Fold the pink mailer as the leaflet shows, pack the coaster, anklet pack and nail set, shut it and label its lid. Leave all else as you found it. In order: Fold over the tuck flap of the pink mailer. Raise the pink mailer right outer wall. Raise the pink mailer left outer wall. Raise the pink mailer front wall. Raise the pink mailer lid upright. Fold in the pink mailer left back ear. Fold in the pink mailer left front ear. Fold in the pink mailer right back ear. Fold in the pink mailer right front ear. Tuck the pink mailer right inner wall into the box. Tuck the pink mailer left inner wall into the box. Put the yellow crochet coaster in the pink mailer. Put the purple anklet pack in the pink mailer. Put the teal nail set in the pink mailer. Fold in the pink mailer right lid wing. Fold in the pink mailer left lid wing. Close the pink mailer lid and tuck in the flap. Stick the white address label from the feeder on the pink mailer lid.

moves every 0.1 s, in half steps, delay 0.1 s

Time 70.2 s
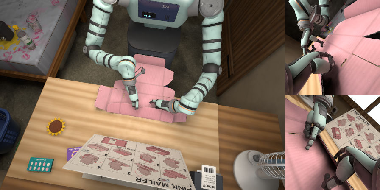C567 R497704323503599485520485403034t513508592i513571593m505537562e438693395 L530710319497600501595503468000t527434579i524407601m504467553e596685363

hold
Ri501491499 Li497511504
hold
Li497512504
hold
hold
hold
hold
hold
Li497513503
hold
hold
hold
hold
Li496513504
hold
hold
hold
hold
Ri501492500
Li497514504
hold
hold
hold
hold
hold
hold
Ri501492499
hold
hold
hold
hold
hold
hold
Li496514504
hold
hold
hold
Ri502492499 Li496515503
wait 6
Ri501492500
hold
Li497515504
hold
hold
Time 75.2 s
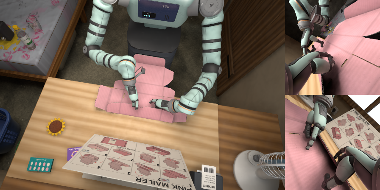C567 R497704323503599485520485403034t513508592i513571593m505537562e438693395 L530710319497600501595503468000t527434579i524408602m504467553e596685362

hold
Ri501491499
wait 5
Ri501492500
hold
Li496515505
hold
hold
Li496516504
Li496517504
hold
Ri501491499
Li497516503
hold
Li497515503
R498504501500500500500 Li497513503
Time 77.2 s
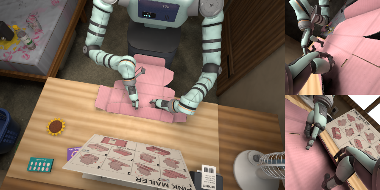C567 R497704323503599485520485403034t513508592i513571593m505537562e438693395 L530710319497600501595503468000t527434579i524408602m504467553e596685362

R498494488490500497500
R494484474483500498500
R493478462493500501500
R492474455508500501500i500498500
R494472457521500504500i500501500
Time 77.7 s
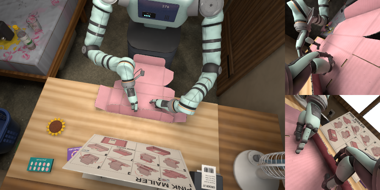C567 R496700315504598481520481404030t513508592i513564592m505537562e438690391 L530710319497600501595503468000t527434579i524408602m504467553e596685362

R493468465528500506500i500503501e518452439
R481460482525500506500i500505501
R464450500518500503500i500506500
R443442522
R426438539
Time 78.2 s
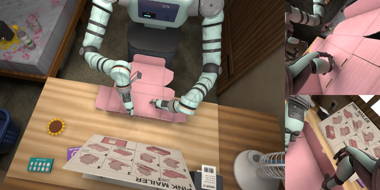C567 R490690312500600499520499402033t513508592i513569593m505537562e439681381 L530710319497600501595503468000t527434579i524408602m504467553e596684363

R422452557
R425468573
R430482582
R438492583e436498564
R453496566e454500555
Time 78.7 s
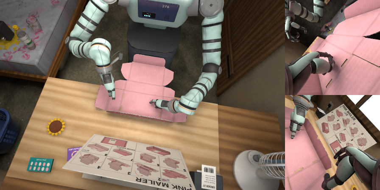C567 R470680330500600498520498402033t513508592i513571593m505537562e420678392 L530710319497600501595503468000t527434579i524408602m504467553e596684363

R468498546e467496539
R483498524e483496521 Li497512503
hold
hold
R501500502
R501500502501500502500i499501501
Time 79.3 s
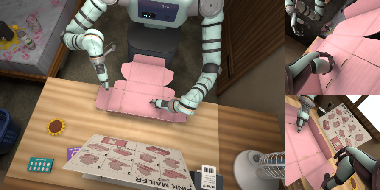C567 R463680339500600499520499402033t513508592i513571593m505537562e412678402 L530710319497600501595503468000t527434579i524408602m504467553e596685362

Rt512507503i500507502m500500504
Rt533523502i502524502m499509527
Rt544542492i504540495m498545543
Rt536557477i506538489m499582526
Rt509560467i507522490m500584497
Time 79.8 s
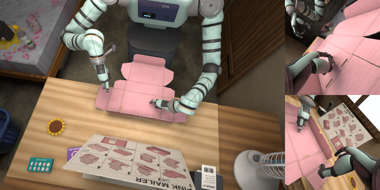C567 R463680339499600499520500402031t542525596i514594596m504544589e412678401 L530710319497600501595503468000t527434579i524408602m504467553e596685362

Rt491544473i506510493
Ri504505496m500512492
Rt491506499i502500500m500494505
Rt494496507i502493507m500457518
Rt491488513i502482514m501421497
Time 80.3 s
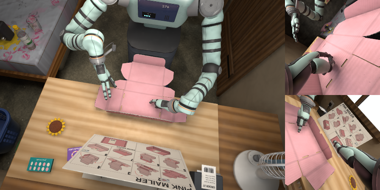C567 R463680339500600499520500402022t551585563i522618584m504622592e412678401 L530710319497600501595503468000t527434579i524408602m504467553e596685362

Rt483484514i502478515m501421463
Rt482486509m500449451
Rt486492505i500490505
Rt492496501i500495502m500498487
Rt498497501m500500494
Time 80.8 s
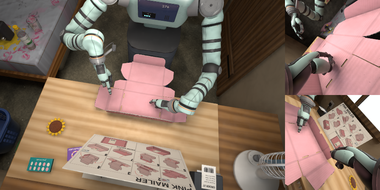C567 R463680339500600499520500402000t530569579i524595601m504533561e412678401 L530710319497600501595503468000t527434579i524408602m504467553e596685362

R500498503500500497500m500501495 L504508499i497511504
R490500523505500483500m500501497 L504490499
R481504546508500468500t500499500 L505472496498498494500
R472508568509500454500e491544601 L513470482510490503500i498511502
R466510583512498444500e504554624 L525482464523482510500i501496498
